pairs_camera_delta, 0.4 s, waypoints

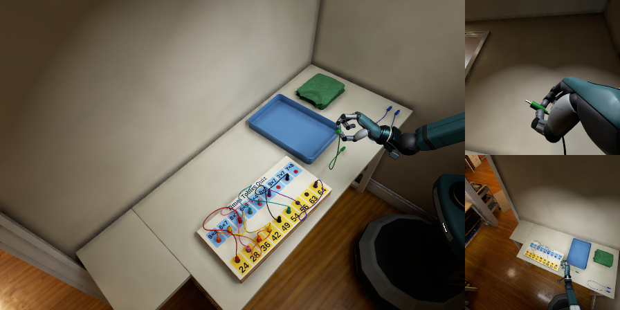R 347 -82 1008, -91 25 33, -34 -90 -27, 0, tips 20 35 106, 19 56 107, 6 45 62. Base. Camera 1098, -8 -61 -79

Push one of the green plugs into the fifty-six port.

position x=-6 y=+56 z=+15 rotation rx=+21.9 ry=+11.8 rz=-14.4 grip=-1 thumb thumb_x=+1 thumb_y=+17 thumb_z=-10 index index_x=+3 index_y=-16 index_z=-10 middle middle_x=+0 middle_y=+0 middle_z=+0 | base forward=+0 left=+0 turn_left=+0.0
